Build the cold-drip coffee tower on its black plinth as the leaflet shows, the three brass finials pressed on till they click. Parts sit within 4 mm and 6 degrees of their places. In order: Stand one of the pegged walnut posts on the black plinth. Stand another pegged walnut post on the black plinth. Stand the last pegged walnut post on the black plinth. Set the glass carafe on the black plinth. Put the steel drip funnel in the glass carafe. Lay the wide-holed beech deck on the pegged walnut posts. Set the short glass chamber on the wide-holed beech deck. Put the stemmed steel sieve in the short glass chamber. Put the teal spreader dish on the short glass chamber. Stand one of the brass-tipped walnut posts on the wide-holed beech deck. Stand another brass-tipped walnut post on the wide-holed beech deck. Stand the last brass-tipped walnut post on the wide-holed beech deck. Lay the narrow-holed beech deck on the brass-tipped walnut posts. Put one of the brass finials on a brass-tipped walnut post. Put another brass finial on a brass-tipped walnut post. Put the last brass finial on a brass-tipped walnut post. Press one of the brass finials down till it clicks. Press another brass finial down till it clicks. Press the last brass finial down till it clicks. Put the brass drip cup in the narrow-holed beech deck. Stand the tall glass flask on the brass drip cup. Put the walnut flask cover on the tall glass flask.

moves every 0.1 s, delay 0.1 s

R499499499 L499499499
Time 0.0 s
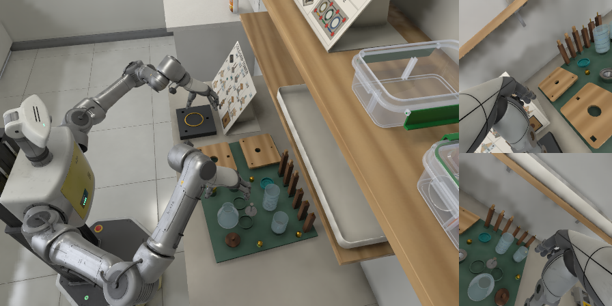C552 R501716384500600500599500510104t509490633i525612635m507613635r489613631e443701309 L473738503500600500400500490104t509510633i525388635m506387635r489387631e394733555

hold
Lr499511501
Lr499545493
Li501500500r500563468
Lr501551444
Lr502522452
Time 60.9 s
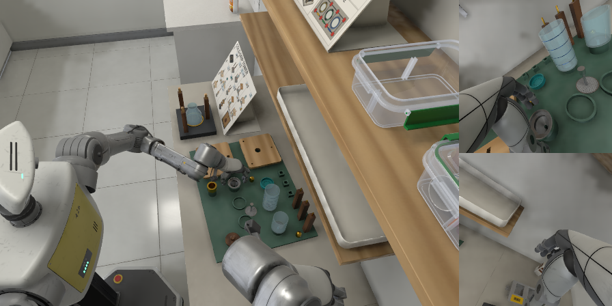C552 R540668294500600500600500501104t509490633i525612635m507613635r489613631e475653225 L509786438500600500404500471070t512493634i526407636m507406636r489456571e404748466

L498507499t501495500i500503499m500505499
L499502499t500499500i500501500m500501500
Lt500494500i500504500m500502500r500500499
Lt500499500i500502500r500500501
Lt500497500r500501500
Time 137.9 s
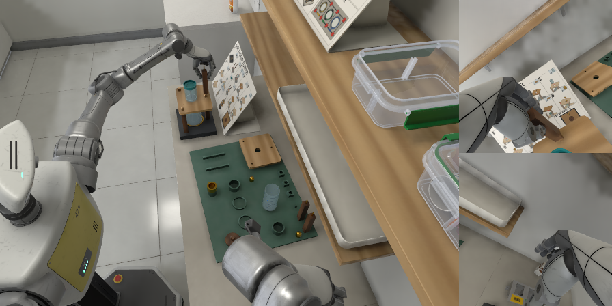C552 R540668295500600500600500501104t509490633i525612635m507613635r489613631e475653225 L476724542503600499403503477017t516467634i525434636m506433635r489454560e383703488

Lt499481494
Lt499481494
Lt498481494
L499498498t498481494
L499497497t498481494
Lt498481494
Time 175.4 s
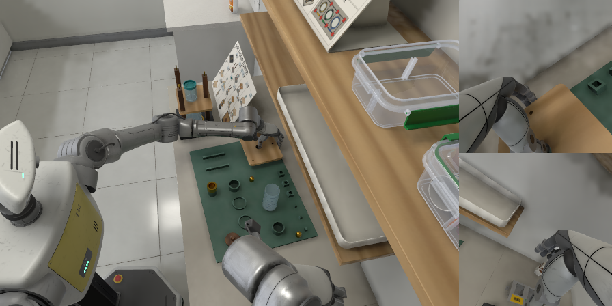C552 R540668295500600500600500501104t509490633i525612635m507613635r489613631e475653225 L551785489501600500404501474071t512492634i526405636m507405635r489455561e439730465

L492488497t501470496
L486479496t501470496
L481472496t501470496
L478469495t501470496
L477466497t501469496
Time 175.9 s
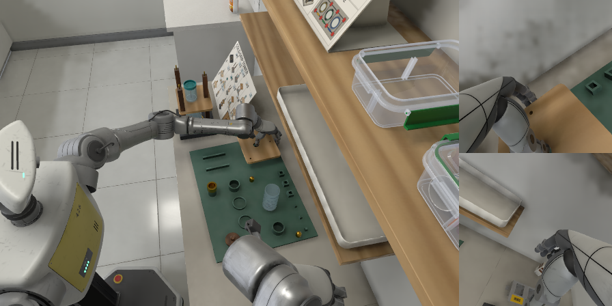C552 R540668295500600500600500501104t509490633i525612635m507613635r489613631e475653225 L545777488501600500404501473071t512492634i526405636m507405635r489453560e431728471

L476466498t501469496
L476466499t501470496
L476467500t501470496
L476467502500501501500t501470496
L476467503t501470496
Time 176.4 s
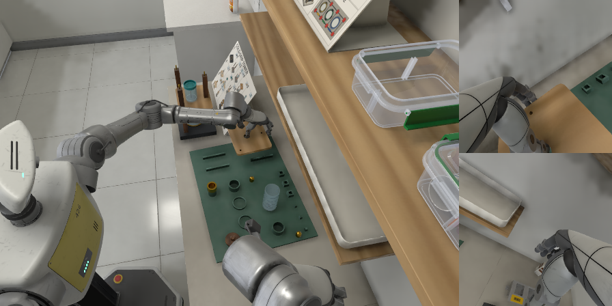C552 R540668295500600500600500501104t509490633i525612635m507613635r489613631e475653225 L535762487501600500404501473071t512492634i526405636m507405635r489453560e421723478

L475467505t501470496
L475468506t501470496
L475468507t501470496
L475469508t501470496
L475470510500501501500t501470496e482474511
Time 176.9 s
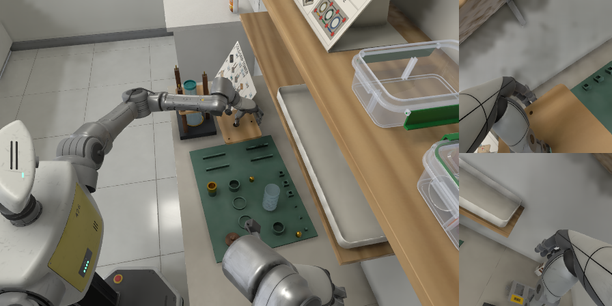C552 R540668295500600500600500501104t509490633i525612635m507613635r489613631e475653225 L523747490501600501403501474071t512492634i526405636m507405635r489453560e410713484

L475470511t501470496e482476509
L475470513t501470496e482479507
L474471514t501470496
L474473515t501470496
L475474516500501501500t501470496
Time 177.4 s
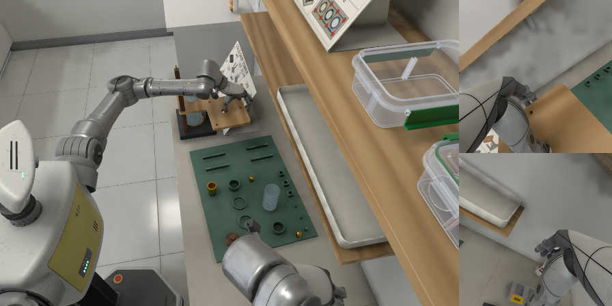C552 R540668295500600500600500501104t509490633i525612635m507613635r489613631e475653225 L510732496501600501403501475071t512492634i526405636m507405635r489453560e398702489

L475474518t501470496
L475475519500501501500t501470496
L476477521t501470496
L476478522500501502500t501470496
L476480524t501470496
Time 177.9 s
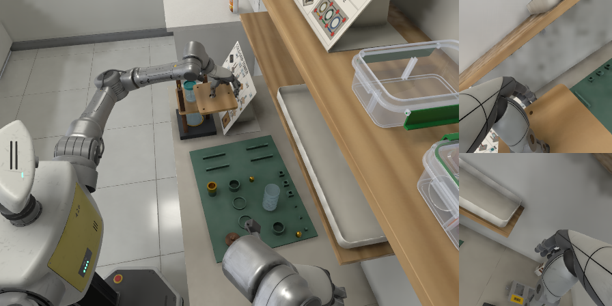C552 R540668295500600500600500501104t509490633i525612635m507613635r489613631e475653225 L497720506501600501403501477071t512492634i526405636m507405635r489453560e389697490

L476481524t501470496
L476484525501501501500t501470496
L476485527t501470496
L477487528t501470496
L477489529500501501500t501470496
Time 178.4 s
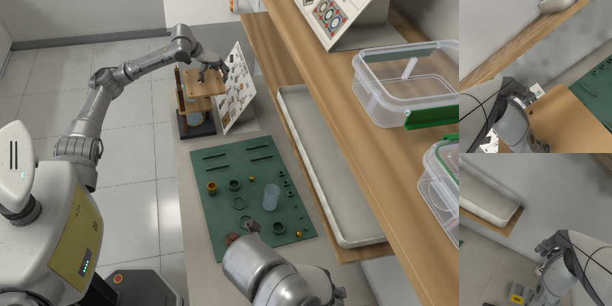C552 R540668295500600500600500501104t509490633i525612635m507613635r489613631e475653225 L485712520500600501402500478071t512492634i526405636m507405635r489453560e384696490

L477492529t501470496
L477494530501501501500t501470496
L478498528t501470496
L481502525t501470496
L488509515t501470496
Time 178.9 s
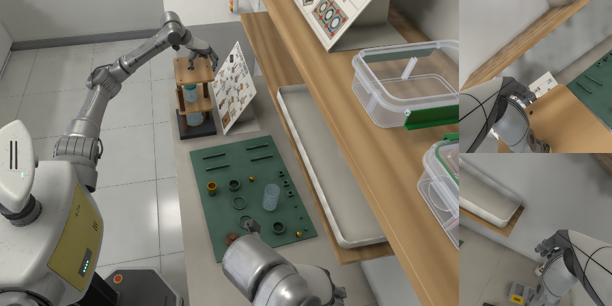C552 R540668295500600500600500501104t509490633i525612635m507613635r489613631e475653225 L474709535499600501402499480071t512492634i526405636m507405635r489453560e382696490

L495512504t501470496
L498509498t501470496
Lt501470496
L499498498t501470496
Lt501470496
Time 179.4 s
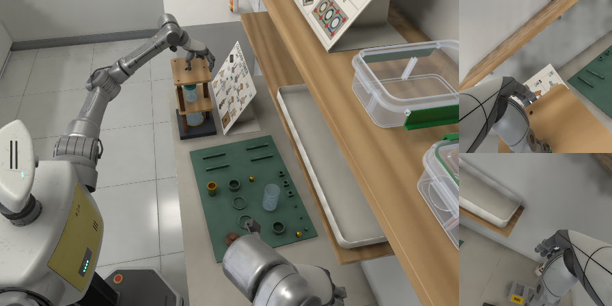C552 R540668295500600500600500501104t509490633i525612635m507613635r489613631e475653225 L471714539499600501402499480071t512492634i526405636m507405635r489453560e381698489

L499498499t501470496
L499501499500501500500t501470496
L499504499t501470496
L498505499t501470496
L498505499t501470496
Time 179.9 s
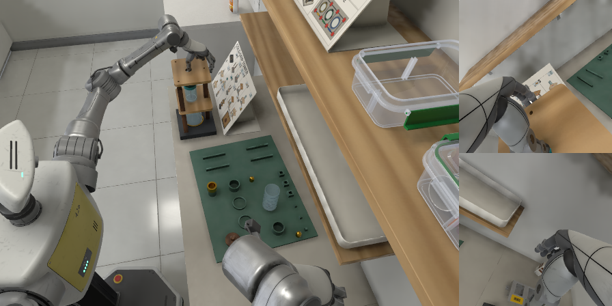C552 R540668295500600500600500501104t509490633i525612635m507613635r489613631e475653225 L471716540499600501402499480071t512492634i526405636m507405635r489453560e381699489

L499506498t500470496
L499508498t500470496
L499510498t500470496
L498510499t500470496
L498506499t500470496
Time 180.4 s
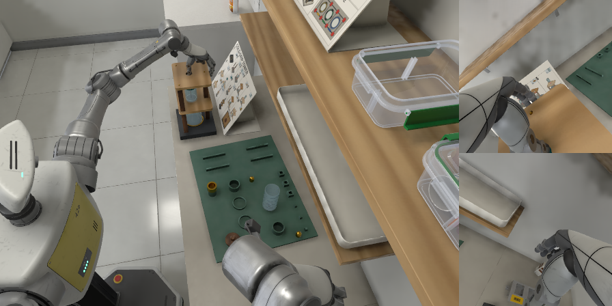C552 R540668295500600500600500501104t509490633i525612635m507613635r489613631e475653225 L471721539499600501402499480071t512492634i526405636m507405635r489453560e380701488

L499500499500500499500t500470496
L499498498t500470496
Lt500470496
Lt500470496
Lt500477498i499511500m499512499
Lt500492500i500504500m500504500
Lt500501500i500499500m500499500
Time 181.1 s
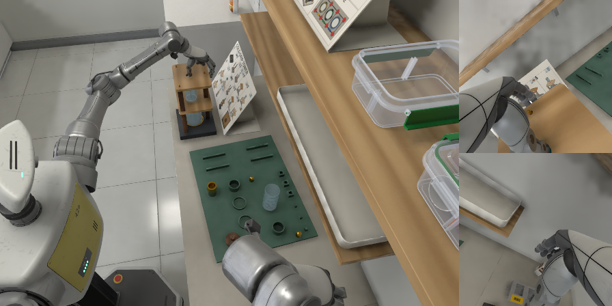C552 R540668294500600500600500501104t509490633i525612635m507613635r489613631e475653225 L471722539500600501402500480072t511493634i526404636m507404635r489453560e380703488

L499497499
Li500499500m500499500
L498496499t500499500i500499500m500499500
L498494499t500502500i500497500m500497500
L499487498t499504500i500496500m500496500
L500479496i500497500m500498500e503486503
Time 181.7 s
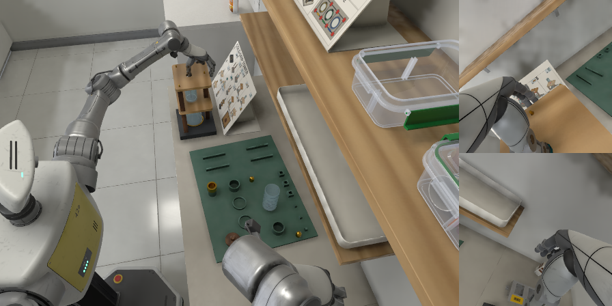C552 R540668295500600500600500501104t509490633i525612635m507613635r489613631e475653225 L471721540500600501402500480078t511495634i526401636m507401635r489453560e380702488

L503476485i500499500r500502505
L507479471i500502500m500501500r500503507
L512487458500501500500r500503507
L515496450499502500500i500501500r500501505
L516504447499503500500r500500504
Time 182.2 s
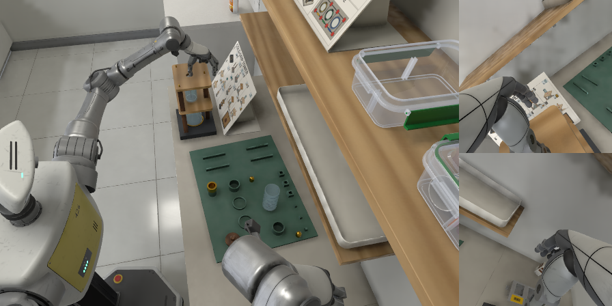C552 R540668294500600500600500501104t509490633i525612635m507613635r489613631e475653225 L475712527500600502402500481081t511498634i526401636m507400635r489457568e380699489

L516508447499503500500
L516512448499504500500
L516515448499504500500
L515517449499505499500
L514518449499505499500e506503500
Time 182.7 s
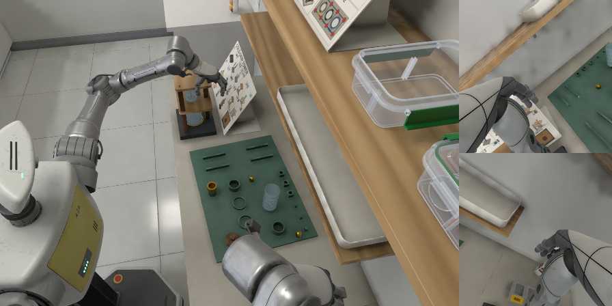C552 R540668295500600500600500501104t509490633i525612635m507613635r489613631e475653225 L485718500499600501401499487081t511498634i526401636m507400635r489456571e380703488

L514520449499505500500e508502500
L514521450499506500500
L514521450499506499500
L514522451499506499500
L514522451499506500500
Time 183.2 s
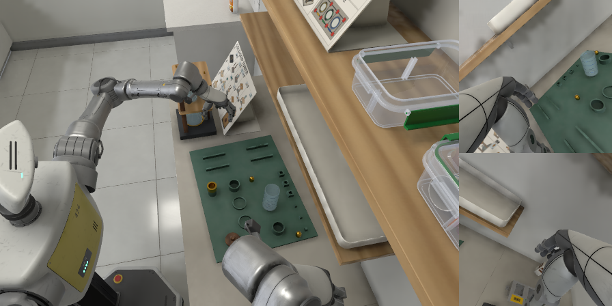C552 R540668294500600500600500501104t509490633i525612635m507613635r489613631e475653225 L493729475499600501400500497081t511498634i526401636m507400635r489456571e384705488

L514522451499506500500
L513522451500505499500
L514522451500505499500
L514523451499506499500
L515523451499506499500
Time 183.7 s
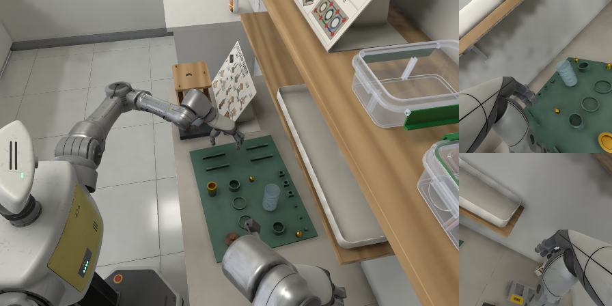C552 R540668294500600500600500501104t509490633i525612635m507613635r489613631e475653225 L502742448499600501400499507081t511498634i526401636m507400635r489456571e398711486

L515523451499505499500
L515523451499505500500
L514523452500505500500
L515523452500504499500
L515524452500504499500
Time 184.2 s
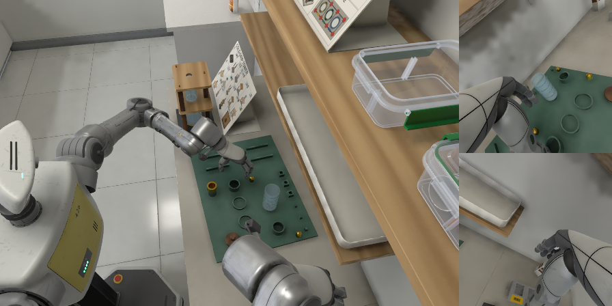C552 R540668294500600500600500501104t509490633i525612635m507613635r489613631e475653225 L509753426499600501401499515081t511498634i526401636m507400635r489456571e412723480

L516524453499504499500
L516524454499503500500
L517525454500503500500
L517525454500503499500
L518526455500503499500
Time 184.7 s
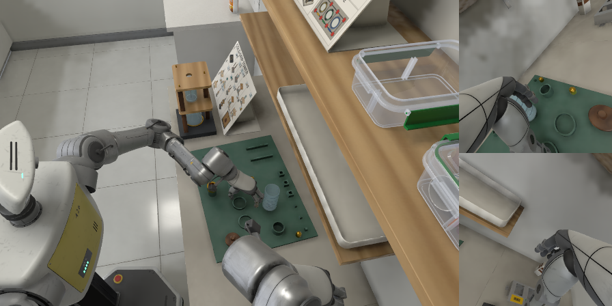C552 R540668294500600500600500501104t509490633i525612635m507613635r489613631e475653225 L519767402499600501402499521081t511498634i526401636m507400635r489456571e429738465

L519526456
L519526457
L519525460499501499500
L518523464
L514518473
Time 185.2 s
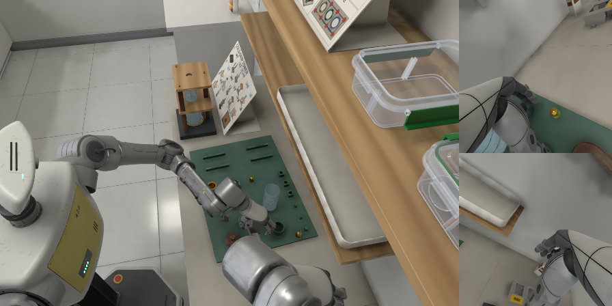C552 R540668294500600500600500501104t509490633i525612635m507613635r489613631e475653225 L531782378499600500403499524081t511498634i526401636m507400635r489456571e443750443

L510512481500500499500
L504506491
L501501498
hold
hold
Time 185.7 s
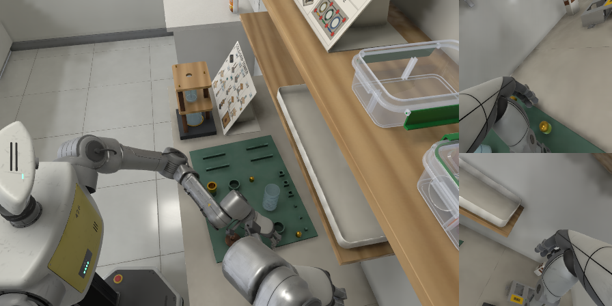C552 R540668294500600500600500501104t509490633i525612635m507613635r489613631e475653225 L534785372500600500403500524081t511498634i526401636m507400635r489456571e446751438

hold
hold
L499499501
L499500502
hold
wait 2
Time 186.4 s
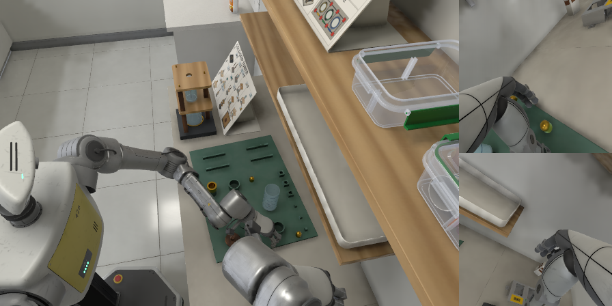C552 R540668294500600500600500501104t509490633i525612635m507613635r489613631e475653225 L534785373500600500403500524081t511498634i526401636m507400635r489456571e445752439

L499501500t500498500i500503500m500503500
L499503500t501495500i500506500m500507500
L499504500t501492500i500509500m500510500
L499504500t502490500i500510500m500511500
L499504500t502490500i500511500m500511500
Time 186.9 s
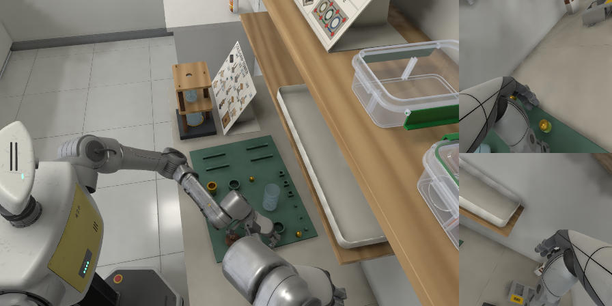C552 R540668294500600500600500501104t509490633i525612635m507613635r489613631e475653225 L534787373500600500403500524067t512492634i526409636m507409635r489456571e445752438

L499504500t502490500i500511500m500510500
L499504500t502490500i500511500m500510500
L499504500t502490500i500510500m500510500
L499504500t502490500i500506500m500505500
L499504500t500501500i500502500
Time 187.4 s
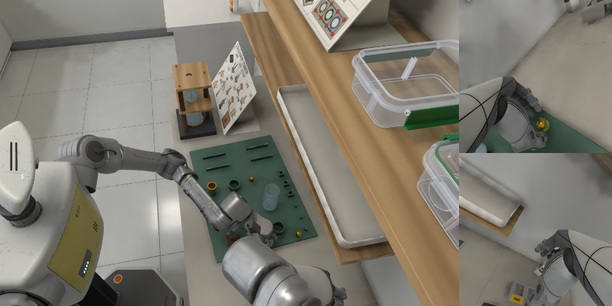C552 R540668294500600500600500501104t509490633i525612635m507613635r489613631e475653225 L534790373500600500403500524031t515474634i526427636m507426636r489456571e444753438

L499504500t500497499i499504499m499504499r500500499
L499503500t500499500i500502500m500502500r500500501
L499503500t501496500
L499504500t500499500m500501500r500500501
L499504500t500494499i499503499m500504499r500500498
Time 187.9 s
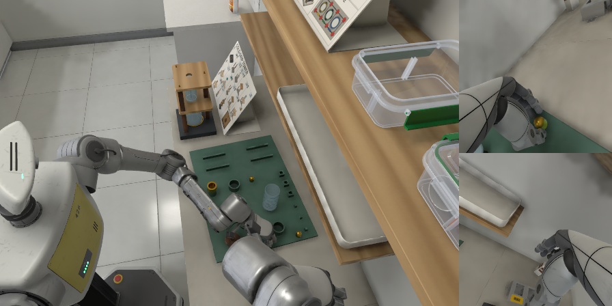C552 R540668294500600500600500501104t509490633i525612635m507613635r489613631e475653225 L534792373500600500403500524027t515472634i526429636m507428635r489456572e443754437

L499504501t500499500i499500500m499500500r500500499
Li500499500m500499500
Lr500500501
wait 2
Lt500497500i500503500m500503500
Lt501496500i500505500m500504500
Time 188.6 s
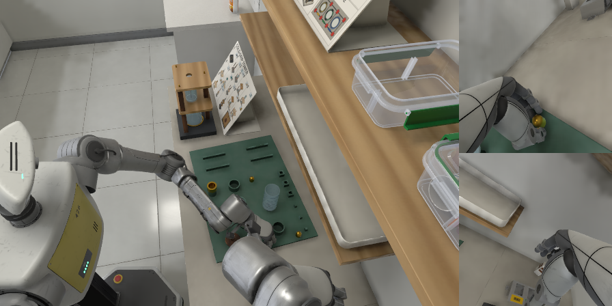C552 R540668294500600500600500501104t509490633i525612635m507613635r489613631e475653225 L534793373500600500403500524025t515470634i525429635m507429635r489456571e443754437

Lt501496500i500505500m500505500
Lt501497500i500505500m500505500
Lt500502500i500505500m500505500
Lt500499500i500501500m500501500
Lt501492498i499502499m500501499r500500498
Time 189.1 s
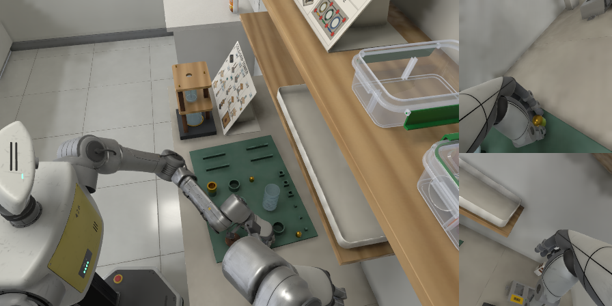C552 R540668294500600500600500501104t509490633i525612635m507613635r489613631e475653225 L534793373500600500403500524017t516468634i526435636m507435636r489456571e443754437

Lt502485496i499503498m500503498r500500497
L499496500t501485496i499506498m500505498r500500497
L499489500t501487496i499508497m499507497r500500497
L499483500t501488497r500500497
L499480499t501488496r500500497
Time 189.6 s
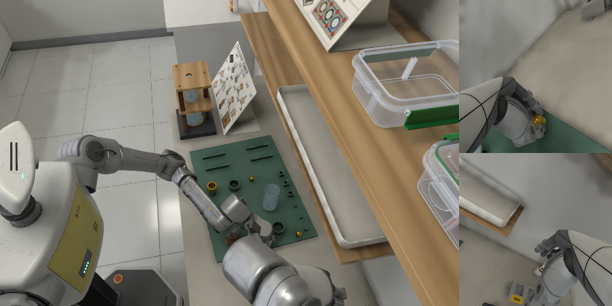C552 R540668294500600500600500501104t509490633i525612635m507613635r489613631e475653225 L534792373500600500403500524014t516465634i526434635m507435635r489456568e443754438

L499483500t501487496i499507498r500499497
L499490500t501487496m500505498r500499497
Lt501487496r500499497
Lt501487496r500499497
Lt501487497
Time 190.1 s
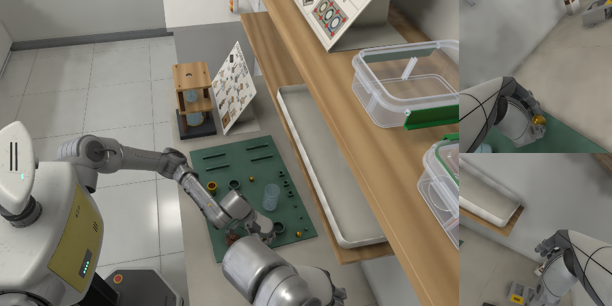C552 R540668294500600500600500501104t509490633i525612635m507613635r489613631e475653225 L534786373500600500403500524014t516465634i526435635m506436635r489455563e445752438

L497496505t500487497r500499498
L494490514500499500500t500487497r500499499
L491483526t500487496
L487476536500499500500t500487496
L485471544500498500500t500487496
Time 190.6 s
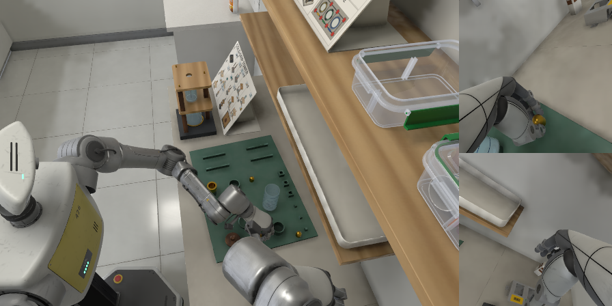C552 R540668294500600500600500501104t509490633i525612635m507613635r489613631e475653225 L532782378500600500403500523013t516465634i526435635m506436635r489454560e443751443

L484470547500497500500t500487496
L483470548500497500500t500487496e482477537
L483471549500496501500t500487496
L483470549500495500500t500487496
L483471549500494500500t500487496
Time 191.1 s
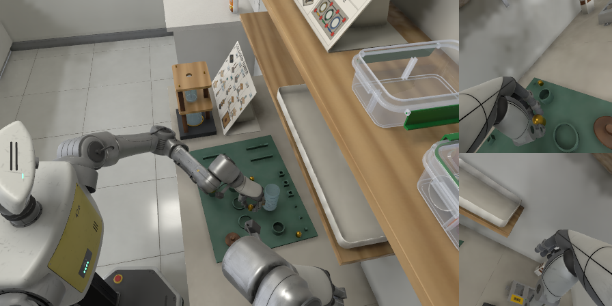C552 R540668294500600500600500501104t509490633i525612635m507613635r489613631e475653225 L524768402501600500402501519013t516465634i526435635m506436635r489454560e432741462

L483472549501494500500t500487496
L483472549501493501500t500487496
L483472549501493501500t500487496
L483472549500492500500t500487496
L483472549500492500500t500487496
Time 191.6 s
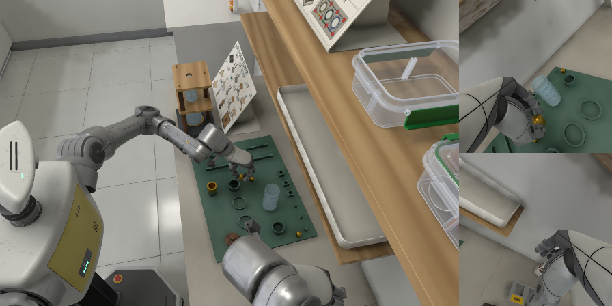C552 R540668294500600500600500501104t509490633i525612635m507613635r489613631e475653225 L515754428501600501400501507013t516465634i526435635m506436635r489454560e418727477

L482473548501492500500t500487496
L482473548501491500500t500487496
L483473549501491500500t500487496
L483473549501491500500t500487496
L483473549501490500500t500487496
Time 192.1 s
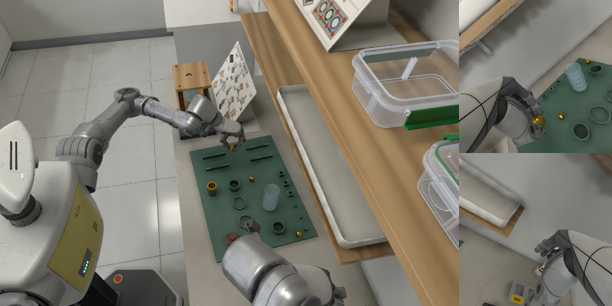C552 R540668295500600500600500501104t509490633i525612635m507613635r489613631e475653225 L506740453501600500400501492013t516465634i526435635m506436635r489454560e401713486

L482474549501490500500t500487496
L482474549501491500500t500487496
L482475549502491500500t500487496
L483475550502491500500t500487496
L483476550501491500500t500487496
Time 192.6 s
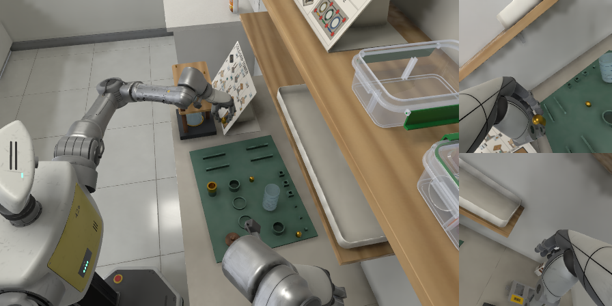C552 R540668295500600500600500501104t509490633i525612635m507613635r489613631e475653225 L497727479502600501403502476013t516465634i526435635m506436635r489454560e388705488

L482476550501491500500t499487496
L482477551501492501500t499487496
L481479551501492501500t499487496
L481480552501493500500t499487496
L481482552501493500500t499487496
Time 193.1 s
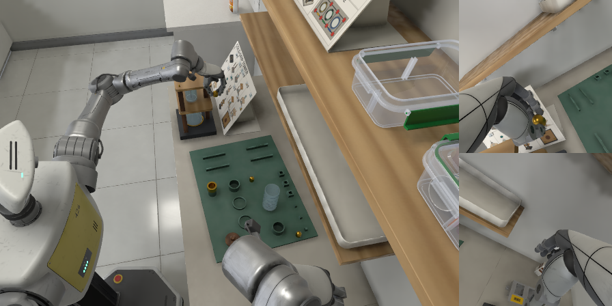C552 R540668295500600500600500501104t509490633i525612635m507613635r489613631e475653225 L487714508501600502408502461013t516465634i526435635m506436635r489454560e382701489

L482484553502494500500t499487496
L481487553502495500500t499487496
L482491551501497500500t499487496
L483496546501498500500t499487496
L488504533t499487496
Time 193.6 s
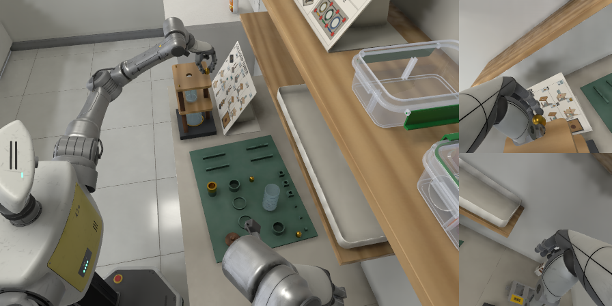C552 R540668295500600500600500501104t509490633i525612635m507613635r489613631e475653225 L478708536502600502411503454013t516465634i526435635m506436635r489454560e383697489

L493513516t499487496
L497514503t499487496
Lt499487496i498508498
L499501498t499487495
Lt499487495
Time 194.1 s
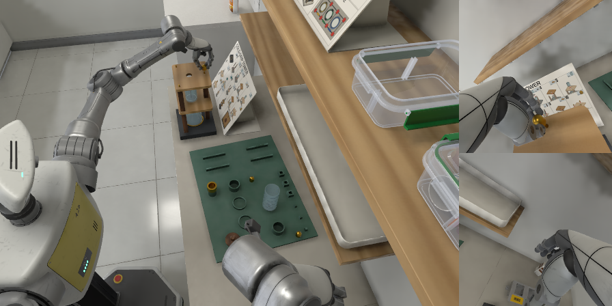C552 R540668295500600500600500501104t509490633i525612635m507613635r489613631e475653225 L475712542502600503412503453013t516465634i526435635m506436635r489454560e383699489

Lt499487496
Lt499487496i499508497
Lt499487496
L498498498t499487496
Lt499487496
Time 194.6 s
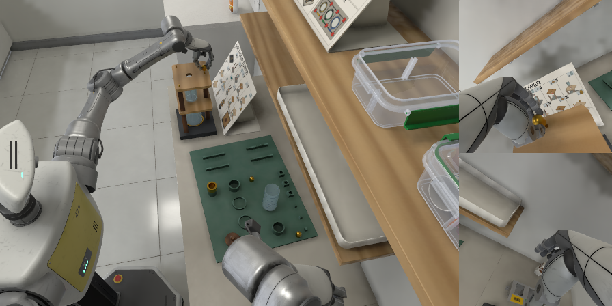C552 R540668295500600500600500501104t509490633i525612635m507613635r489613631e475653225 L475712542501600504412503453013t516465634i526435635m506436635r489454560e383699489

Lt498487496
Lt498487496
Lt498487496
L499499498t498487496
L499502498499500500500t498487496m500504498
L498505499t498487496
L498506499499501500500t498487496
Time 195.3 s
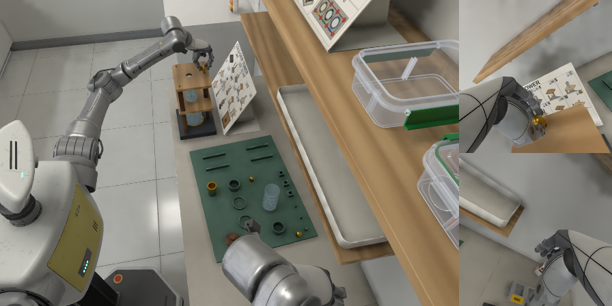C552 R540668294500600500600500501104t509490633i525612635m507613635r489613631e475653225 L475713542501600503412502453013t516465634i526435635m506436635r489454560e383699489

L498505499t498487496
L499506499t498487496
L499507499t498487496
Lt498487496
L498501498t498487496
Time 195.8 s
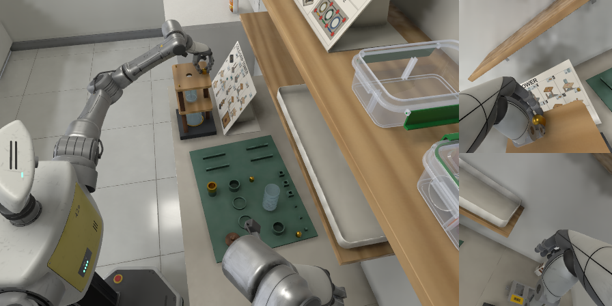C552 R540668294500600500600500501104t509490633i525612635m507613635r489613631e475653225 L475717542501600502411502454013t516465634i526435635m507436635r489454560e382702489

Lt498487496
L499500499t498487496
Lt498490497i499506498m500503499
Lt499497499i500502499m500501499
L498499499t500501500i500499500m500499500
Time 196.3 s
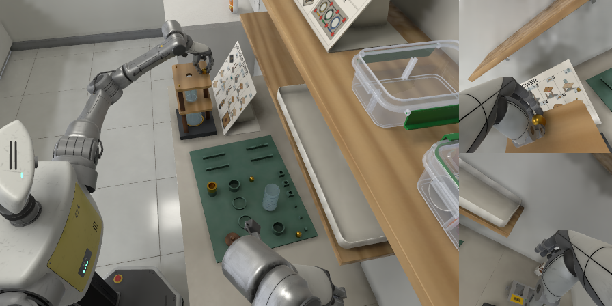C552 R540668294500600500600500501104t509490633i525612635m507613635r489613631e475653225 L475717542501600502411502454014t516465634i526435635m507435635r489454560e382702489

hold
L499498499t500501500i500499500m500499500
L499497499i500499500m500499500
L499495498t500503500i500497500m500497500
L498487498t499507500i500493500m500492500r500501503
L500479496t498510500i500490500m500489500r500501506
